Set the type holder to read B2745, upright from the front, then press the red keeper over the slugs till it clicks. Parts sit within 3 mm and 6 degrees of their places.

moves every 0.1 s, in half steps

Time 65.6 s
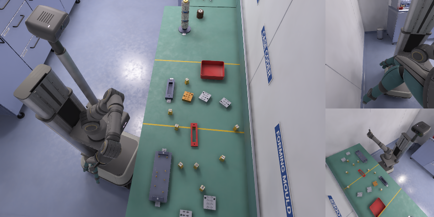C560 R409729305479575437425528559080t513490603i518589604m503590605e428714393

hold
R500496498
R500490498e500490500
R500478498e500478500
R500464500e500464500
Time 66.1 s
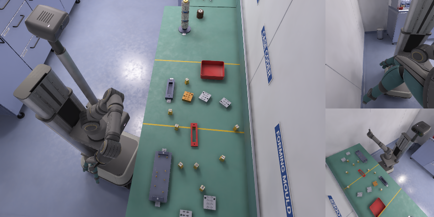C560 R409728305479575437425528559080t513490603i518589604m503590605e428713393

R500452500e500454500
R500440500e500446498
R500434498e499442496
R500432498e499440496
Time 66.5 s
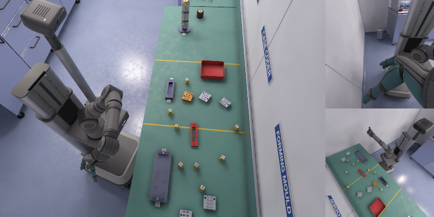C560 R409720305479575437425529559080t513490603i518589604m503590605e428705392

R500436498e500440498
R500440500e500440500
R500440500e500440500
R502440500e500440500
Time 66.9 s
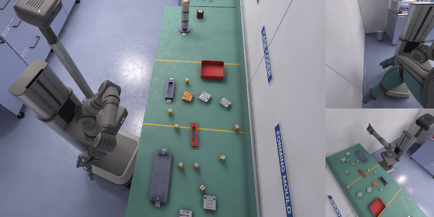C560 R409711305479575437425528559080t513490603i518589604m503590605e428696392

R501442498e500440500
R501442498e500440500
R500440498e500440500
R500442498e500440500
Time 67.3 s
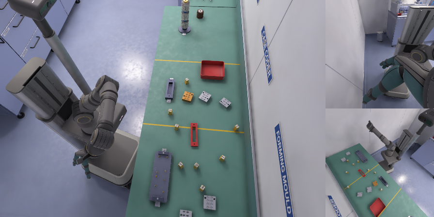C560 R409702305479575437425528559080t513490603i518589604m503590605e428687392

R500440500e500440500
R500442500e500440500
R500440500e500442500
R500442498e500442500
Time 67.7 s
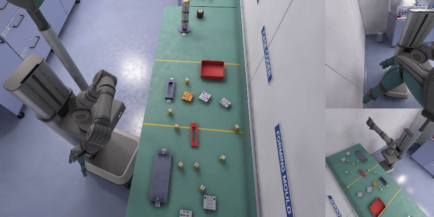C560 R409692305479575437425528559080t513490603i518589604m503590605e428678392

R500442498e500442500
R500442498e500442500
R500442498e500442500
R500442500e500442500
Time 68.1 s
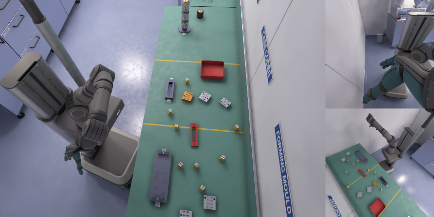C560 R409683305479575437425528559080t513490603i518589604m503590605e428669392

R500444498e500442500
R500450500e502444501
R501460498e503450503
R502472500e503464503
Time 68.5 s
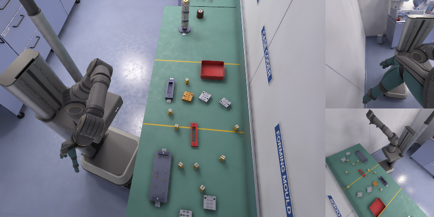C560 R409675305479575437425528559080t513490603i518589604m503590605e428660392

hold
hold
R500496498
hold
hold
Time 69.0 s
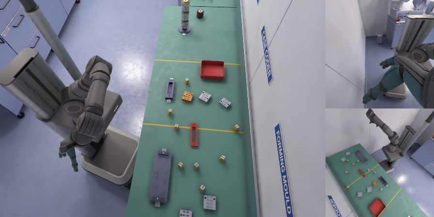C560 R409673305479575437425528559080t513490603i518589604m503590605e428658393

hold
hold
hold
Ri501500500m501500500
Ri502500500
Rm502500500
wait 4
R515512502500494502500t500504501i500493501m500496500
R531526509501486504500t500509501i500487501m500490500
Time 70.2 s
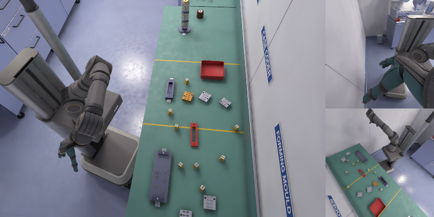C560 R409673305479575437424528559080t513491604i520587605m506589605e428658393

R555546515500476506500t500512501i500486501m500488500
R571560521500470508500t500513500i500489500m500488500
R589574525499462511500t500511500i500489500m500488500
R600582529499458513500t500511500i500490500m500488500
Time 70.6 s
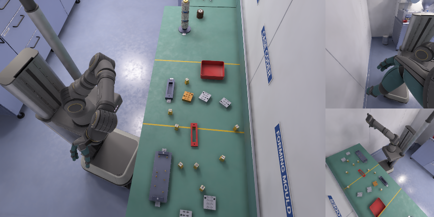C560 R419681307485574434416525547054t513506605i520570606m505573605e430661400

R605588532497454513500t500505500i500496500m500490500
R607590533497454511500t500504500i500496500m500495500
R609592533495454512500t500504500m500497500
R609592533495454512500
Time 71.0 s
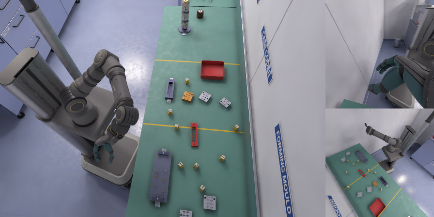C560 R433693312495572431406520528040t513511605i520564606m505565605e432667411

R609592533494454510500t500504499i500497499m500497499
R607592533494454510500t501518496i499491498m500491497
R607592533494454508500t500501500i500501500m500501500
R607592531492454508500m500503501
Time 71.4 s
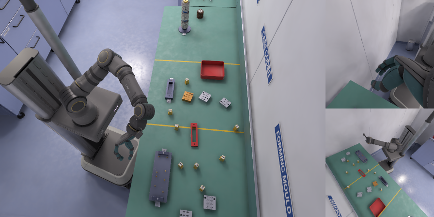C560 R453709317509570429401514501023t513523603i519558605m505559604e433674418

R609594533491454506500
R609594531491456506500
R607594533491456506500
R607594531491456504500
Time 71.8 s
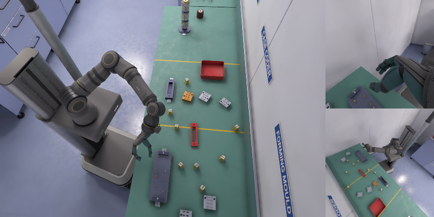C560 R468722322522567429403510480034t513516604i520563605m505563605e434682422

R607594531489456505500
R607594531488456503500
R605594532490456502500
R605594532490456502500
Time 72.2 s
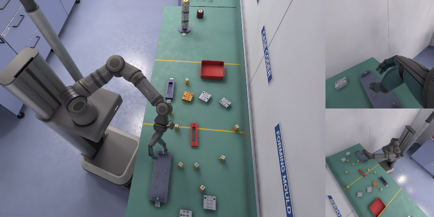C560 R487738328538563433411505455035t513516604i520563605m505563605e436692424

R605594532490456500500
R603594532490458500500
R594588530491462498500
R582580525491466498500
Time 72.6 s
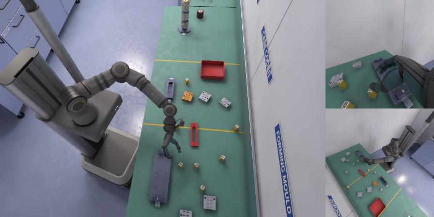C560 R504752333552560439423502436035t513516604i520563605m505563605e438704423

R564566519494474500500
R547552513496480499500
R529534507
hold
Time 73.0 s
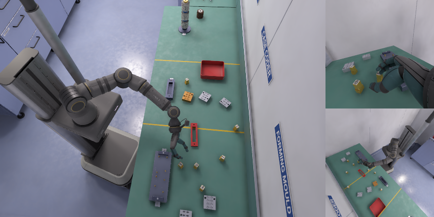C560 R513761336559558444431500427035t513516604i520563605m505563605e439711421

hold
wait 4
R500498498
R499496496
hold
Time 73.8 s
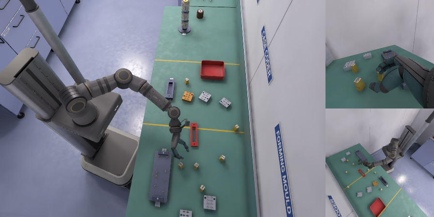C560 R513762336560558445432500427035t513516604i520563605m505563605e439712421

hold
hold
hold
R524502480500498500500
R546508460
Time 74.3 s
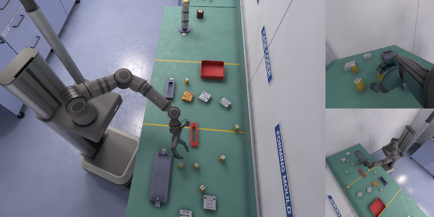C560 R514762336560558445432500426035t513516604i520563605m505563605e439712420

R566516442
R571528439500498500500t500503500i500497500m500497500
R561536448t500506500i500495500m500495500
R545542458i500495500m500495500
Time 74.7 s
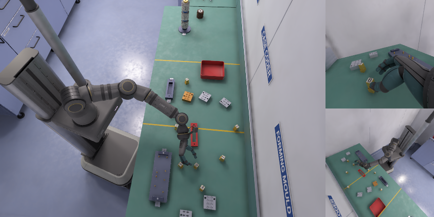C560 R524765327560558445433500426030t513518604i520561605m505561605e445716404

R528542472t500505500i500495500m500495500
R515536484t500504500i500495500m500495500
R506524492t500504500i500495500m500495500
Rt500504500i500495500m500495500
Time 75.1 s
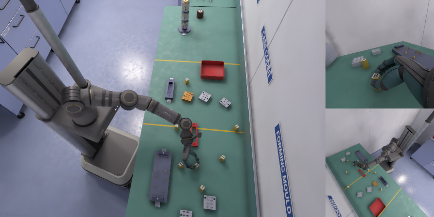C560 R528771324560558445433500426018t513524604i520555605m505554605e446721394

Rt500504500i500495500m500495500
Rt499500500i500498500m500499500
Rt500506498i500497499m500498499
Rt501512496i499495498m500496497
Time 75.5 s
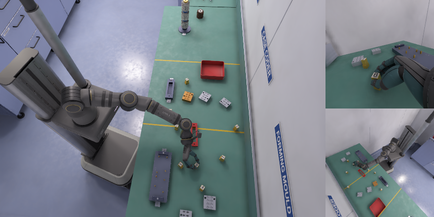C560 R528772324561558445433500426015t513524605i520552606m506552606e445722393

R500500500t501516495i499493498m499494497
hold
Ri499493498m499493498
hold
R500496500500498500500i499492497
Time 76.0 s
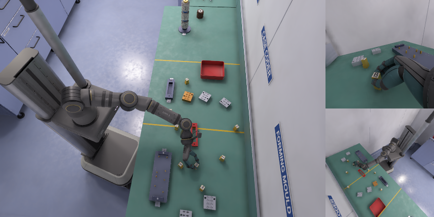C560 R528772324561558445433500426013t513526604i520552606m505552605e445722393

R502480501500496500500
R506462507500492500500
R512446522502484500500
R518440541501472498500
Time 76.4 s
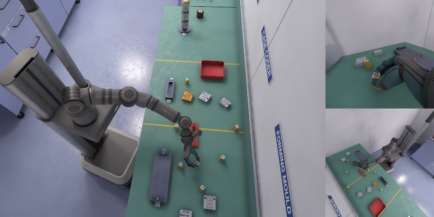C560 R529767326563558449437500422013t512526604i520551605m505552605e446719398

R521440559501462498500
R520444571501454498500
R516450581501450498500
R512454583501450498500
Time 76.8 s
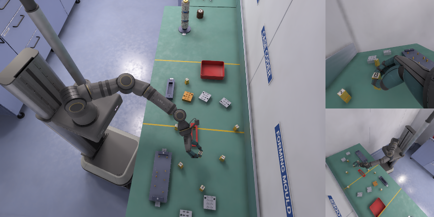C560 R533759335573558463454502411013t512526604i520551605m505552605e443710412

R509460586502448500500
R505464587502448500500t503515496m500493497
R501470588504448499500
R498474591504448499500
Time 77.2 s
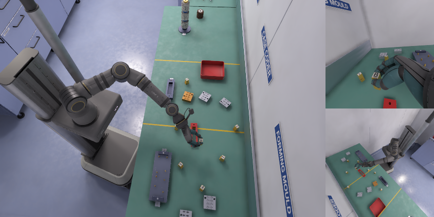C560 R534753350580558485480503402013t513526605i520551605m505552605e438700422

R494476592504448499500
R490478593504448499500
R486480594504448499500
R484482595504448499500
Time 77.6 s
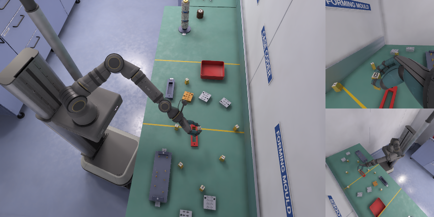C560 R533750367581557512511505401013t513526605i520551605m505552605e434687425

R483484597504448499500
R479486600504448499500e475434490
R476488601502448501500e476440487
R472492602502446501500e476446487
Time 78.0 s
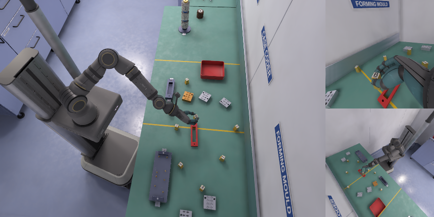C560 R530748381576557531534506406013t513526605i520551605m505552605e430677424

R470494602502446501500e480452484
R466496603504448501500e480458486
R462498606504448501500e483464488
R459500607504448501500e483468490
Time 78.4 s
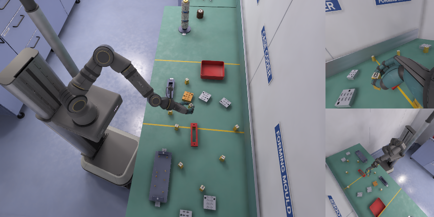C560 R525748398564557552559507419013t513526605i520551605m505552605e427670422

R455504610502446501500e484476494
R453506609502448501500e486480495
R449510611502446501500e488486501
R445512612503448503500e488490503
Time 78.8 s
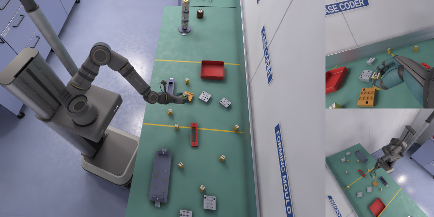C560 R516749418544556570581509442013t513526605i520551605m505552605e424666422

R442518615503448503500e490498509
R436522617503448503500e491502513
R432526618503448503500e492508516
R432532616503450503500e495514520
